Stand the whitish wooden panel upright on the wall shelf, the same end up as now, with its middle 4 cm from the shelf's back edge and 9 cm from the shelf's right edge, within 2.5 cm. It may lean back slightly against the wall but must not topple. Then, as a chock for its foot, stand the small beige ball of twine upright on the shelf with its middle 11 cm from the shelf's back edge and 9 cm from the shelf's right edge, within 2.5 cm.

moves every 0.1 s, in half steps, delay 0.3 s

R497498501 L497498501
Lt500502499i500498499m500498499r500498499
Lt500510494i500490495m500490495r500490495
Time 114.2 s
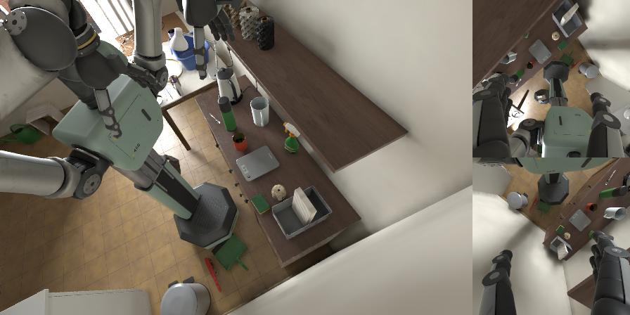C560 R427583335500600500534500594126t500425645i523574647m500574647r477574647e367552287 L472584373500600501467501406126t500576645i523426647m500426647r477426647e426554435

R496500500 Lt500519487i500480489m500480489r500480489
L496500500t500524482i500475484m500475484r500475484
Lt500520484i500480486m500480486r500480486
hold
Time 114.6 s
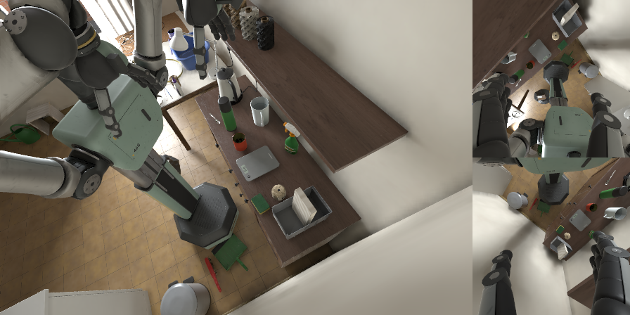C560 R427583335500600500533500594126t500425645i523574647m500574647r477574647e367552287 L472584373500600501467501406126t500579643i523421644m500421644r477421644e426554435

hold
hold
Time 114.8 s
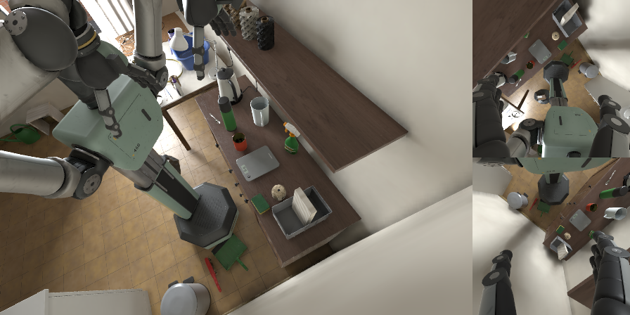C560 R427583335500600500534500594126t500425645i523574647m500574647r477574647e367552287 L472584373500600501467501406126t500593634i523406635m500406635r477406635e426554435

hold
R497502501 L497502501t500501499
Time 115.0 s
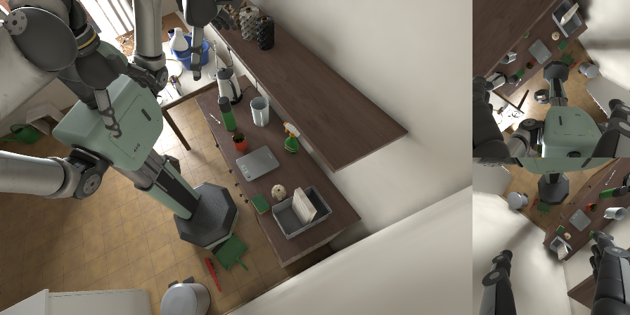C560 R427583334500600500534500594126t500425645i523574647m500574647r477574647e367552287 L472584373500600501467501406126t500599628i523400631m500400631r477400631e426554435

R497510501e504510502 L497508501e504512497
R497520501e504524500 L497518501e504524497
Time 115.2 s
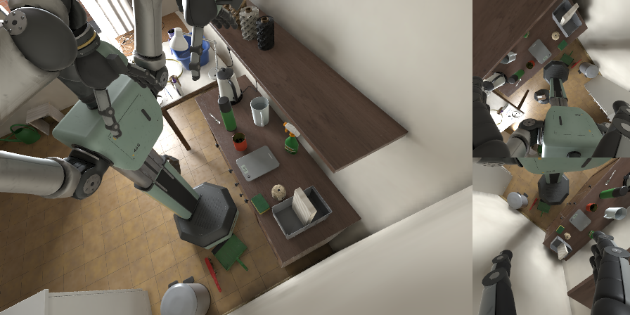C560 R427583334500600500534500594126t500425645i523574647m500574647r477574647e367552287 L472584373500600501467501406126t500602626i523398629m500398629r477398629e426554435

R497530501e504534500 L496530500e504534497
R497538501e503538499 L496538500e504540497
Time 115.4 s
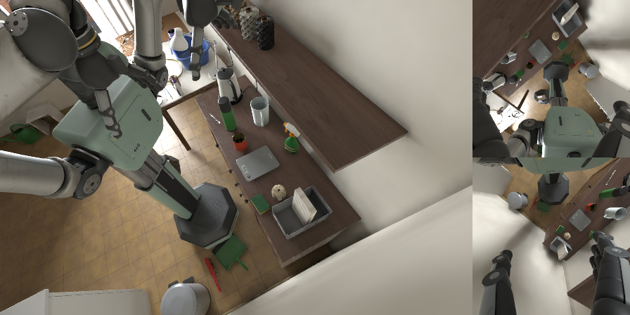C560 R427585335500600500533500594126t500425645i523574647m500574647r477574647e367553287 L472585373500600501467501406126t500602625i523398629m500398629r477398629e426554435

R496546500e502540501 L497546501e504542497
R496548500e504540502 L497548501e502542496
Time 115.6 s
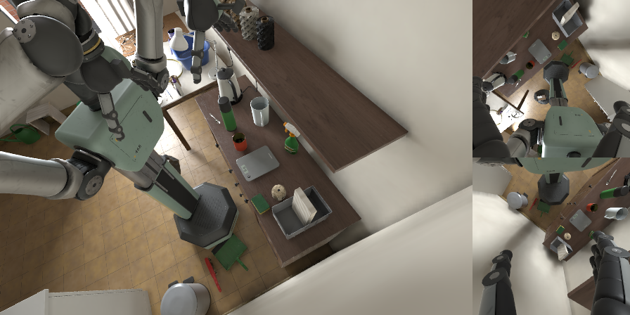C560 R427588335500600500534500594126t500425645i523574647m500574647r477574647e367556287 L472588373500600501467501406126t500602625i523398629m500398629r477398629e426558435

R497546501e504542502 L496546500e502542496
R497540501e504542500 L496540500e504542497
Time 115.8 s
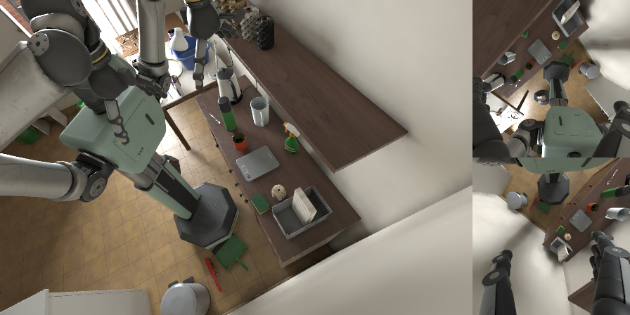C560 R427593335500600500533500594126t500425645i523574647m500574647r477574647e367561287 L472593373500600501467501406126t500602625i523398629m500398629r477398629e426562435

R496538500e503542499 L497538501e505542498
R496540500e503542499 L497540501e505544498
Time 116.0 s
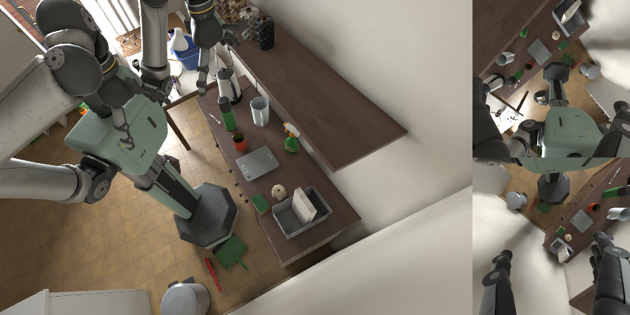C560 R427599335499600500534500594126t500425645i523574647m500574647r477574647e367565287 L472599373500600501467501406126t500602625i523398629m500398629r477398629e426567435

R497538501e504542500 L497538501e504544497
R497538501e504542500 L497540501e503542499
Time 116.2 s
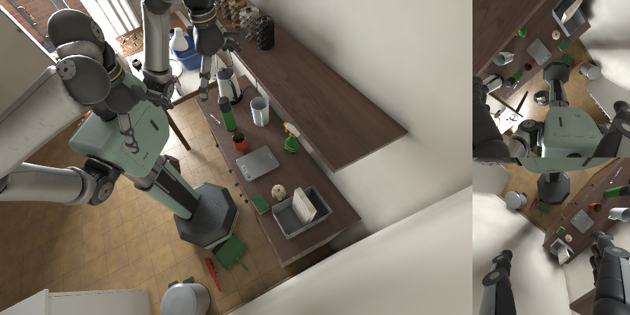C560 R427603335500600500533500594126t500425645i523574647m500574647r477574647e367570287 L472603373500600501467501406126t500602625i523398629m500398629r477398629e426571435

R497536501e504540500 L497538501e503540499
R497540501e504540500 L496540500e504542497
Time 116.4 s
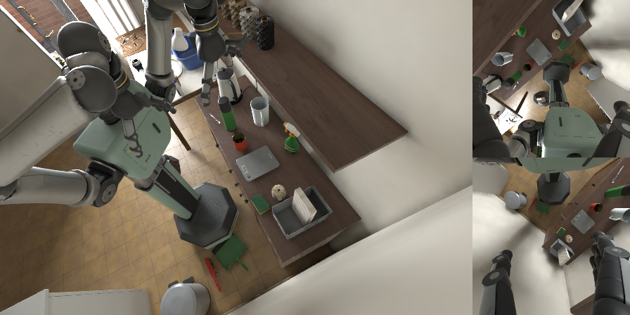C560 R427608335500600500534500594126t500425645i523574647m500574647r477574647e367574287 L472608373500600501467501406126t500602625i523398629m500398629r477398629e426576435

R496538500e503542499 L496536500e504542497
R496538500e503542499 L497536501e504542497
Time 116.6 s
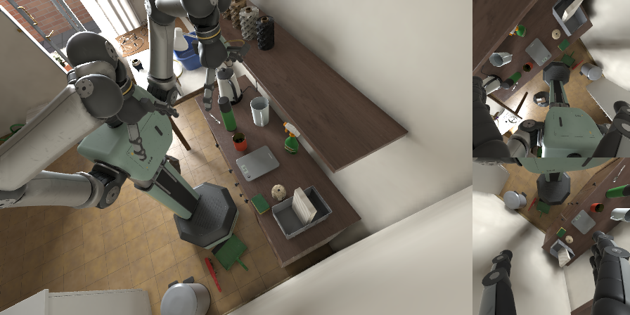C560 R427612335500600500534500594126t500425645i523574647m500574647r477574647e367579287 L472612373500600501467501406126t500602625i523398629m500398629r477398629e426580435

R497538501e504542500 L497538501e503542499
R497542501e504542502 L497542501e504542497
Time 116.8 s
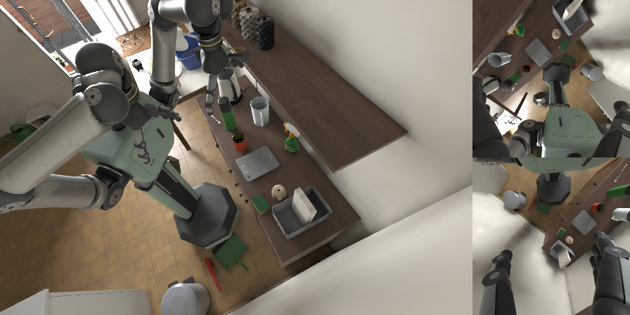C560 R427616335499600500534500594126t500425645i523574647m500574647r477574647e367583287 L472617373500600501467501406126t500602625i523398629m500398629r477398629e426585435

R497542501e504542502 L497542501e504542497
R497540501e503542499 L497540501e504542497
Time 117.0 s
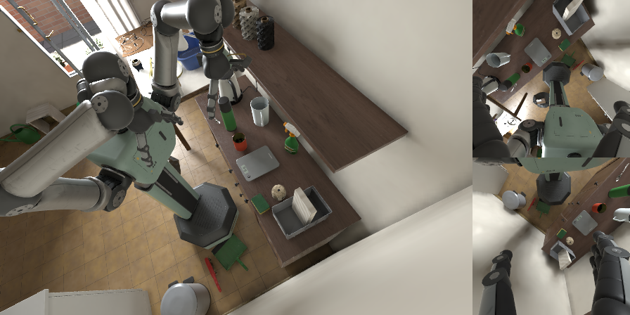C560 R427621335500600500534500594126t500425645i523574647m500574647r477574647e367588287 L472621373500600501467501406126t500602625i523398629m500398629r477398629e426589435

R497538501e503542499 L496538500e503542499
R496538498e503542499 L496538500e504542497
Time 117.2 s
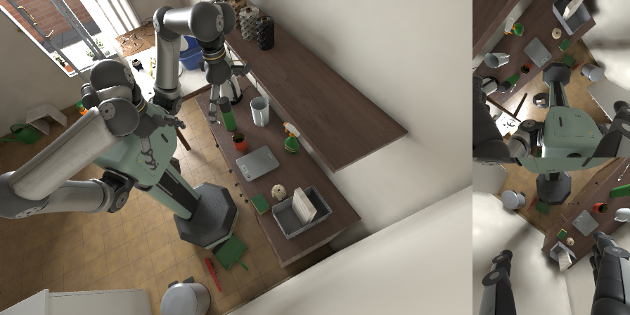C560 R427626335500600500533500594126t500425645i523574647m500574647r477574647e367592287 L472626373500600501467501406126t500602625i523398629m500398629r477398629e426594435

R496540500e503542499 L497540501e504542497
R497534501e504540500 L497534501e504542497
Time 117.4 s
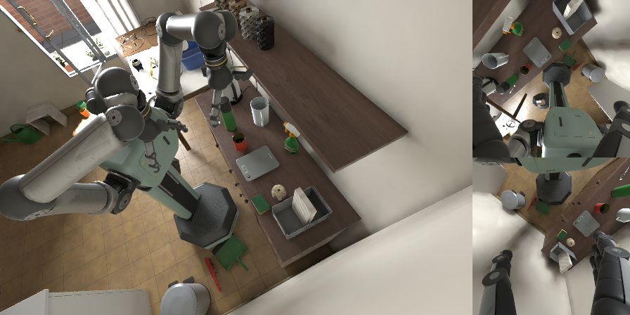C560 R427630335499600500533500594126t500425645i523574647m500574647r477574647e367597287 L472630373500600501467501406126t500602625i523398629m500398629r477398629e426598435

R497526501e504542497 L497526501e504542500
R497516501e504530497 L497516501e504530500
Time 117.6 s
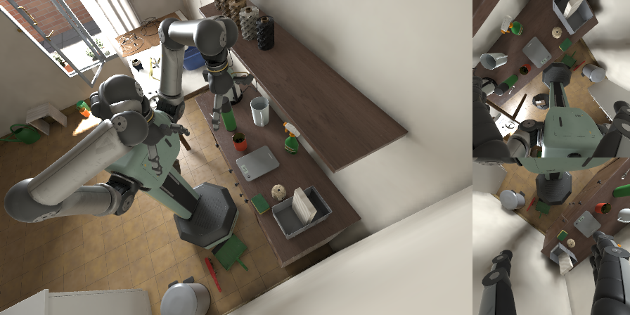C560 R427634334500600500534500594126t500425645i523574647m500574647r477574647e367601287 L472635373500600501467501406126t500602625i523398629m500398629r477398629e426603435

hold
hold
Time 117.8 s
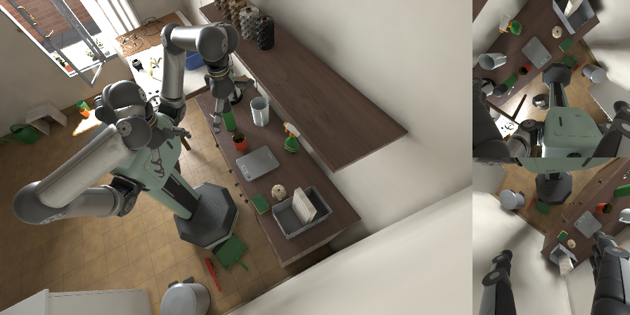C560 R427638335500600500533500594126t500425645i523574647m500574647r477574647e367606287 L472638373500600501467501406126t500602625i523398629m500398629r477398629e426607435

hold
hold
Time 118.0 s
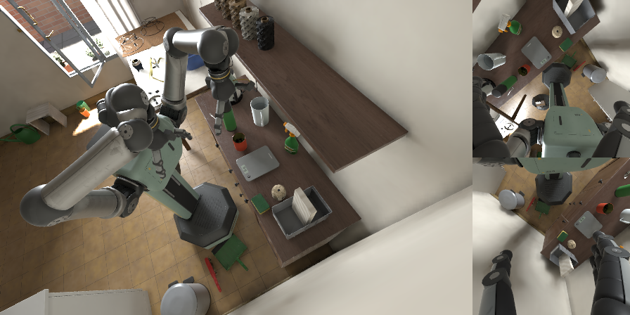C560 R427638335499600500533500594126t500425645i523574647m500574647r477574647e367607287 L472639373500600501467501406126t500602625i523398629m500398629r477398629e426609435

hold
L494492480491502509500
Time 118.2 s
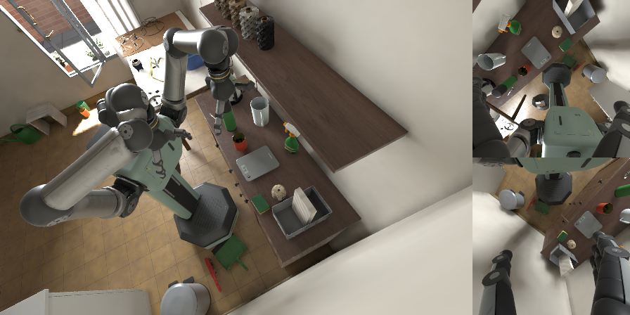C560 R427638335500600500534500594126t500425645i523574647m500574647r477574647e367607287 L471639373500600501467501406126t500602625i523398629m500398629r477398629e426609435

L487484456479502521500t500497502i500501501m500501501r500501501
L484480435469502532500t500499501
L483478419464504538500t500497503
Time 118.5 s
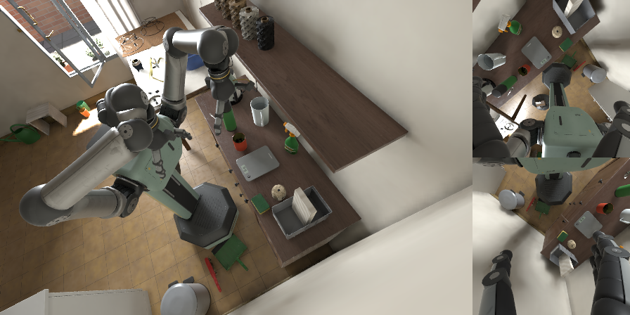C560 R427638335500600500534500594126t500425645i523574647m500574647r477574647e367607287 L471638373499600500467500406126t500602625i523398629m500398629r477398629e428609435

L483476410458502542500t500494505i500503502m500503502r500503502
L481480409456500541500t500490508i500505504m500505504r500505504
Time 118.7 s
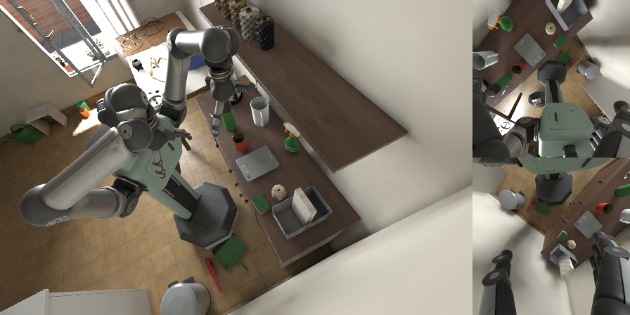C560 R427638335500600500534500594126t500425645i523574647m500574647r477574647e367607287 L470636367489599491467488407126t500601626i523398629m500398629r477398629e434612436

L477486407456500541500t500501499i500500499m500500499r500500499
L476492405455498539500
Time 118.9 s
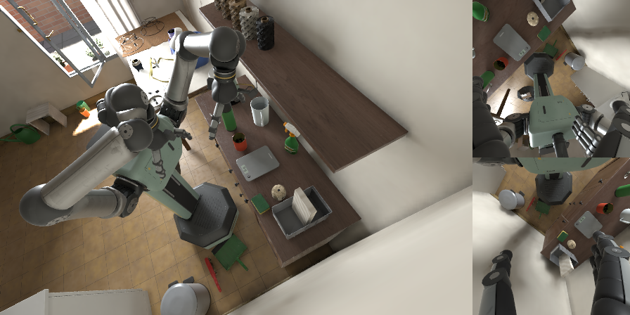C560 R427638335500600500534500594126t500425645i523574647m500574647r477574647e367607287 L468634356474594477468469410126t500600627i523399630m500399630r477399630e442618435

L478500401451496534500t500506495i500497498m500497498r500497498
L477508398448492531500
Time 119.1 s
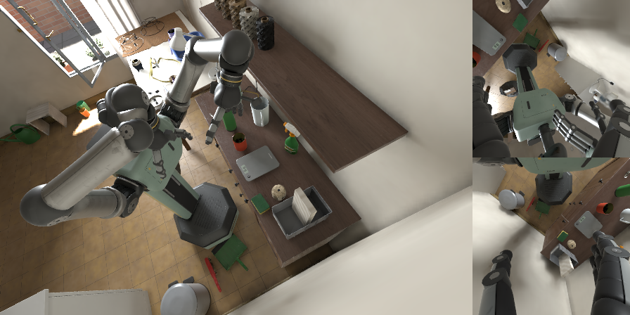C560 R427638335499600500534500594126t500425645i523574647m500574647r477574647e367607287 L466632346460584463475451417126t500596631i523402632m500402632r477402632e448623433

L475520398447486524500
L477534403448482515500
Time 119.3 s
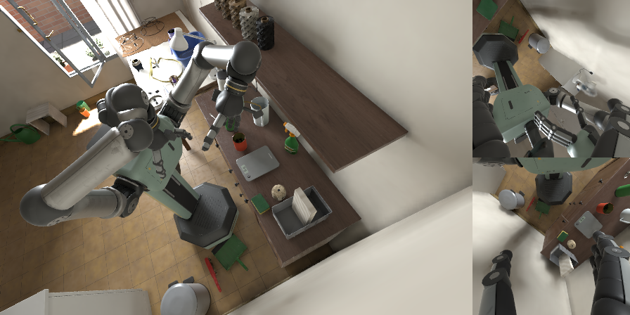C560 R427638335500600500534500594126t500425645i523574647m500574647r477574647e367607287 L463631335450570449484435426126t500598628i523401631m500401631r477401631e452626433

L478548410448474506500e483486521
L482560416451468497500e493496528
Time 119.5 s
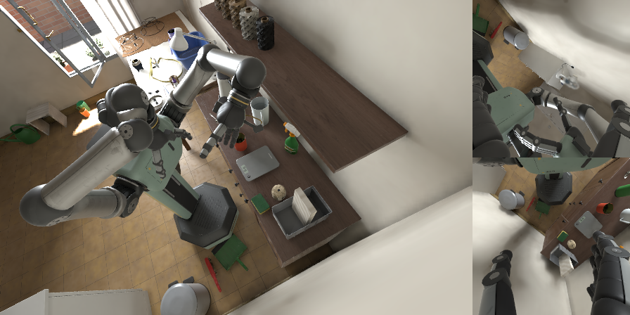C560 R427638335500600500534500594126t500425645i523574647m500574647r477574647e367607287 L461632323445553435494420440126t500600627i523399630m500399630r477399630e452626433

L487574430457462484500e502506523
L490586438463456476500e515516511
